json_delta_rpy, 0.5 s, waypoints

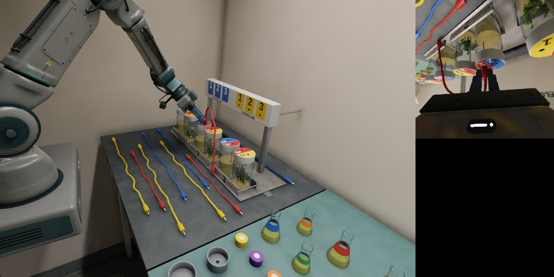R 629 177 166, 61 -33 -72, 46 89 -2, 12. Base. Camera 231 -598 495, 44 79 -43, 89 -46 6

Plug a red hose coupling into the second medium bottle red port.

{"arm": {"position": {"x": 1.7, "y": 0.1, "z": -21.8}, "rotation": {"roll": 1.6, "pitch": 3.0, "yaw": 0.6}, "grip": 0.00}, "base": {"forward": -0.1, "left": 0.0, "turn_left": 0.0}}
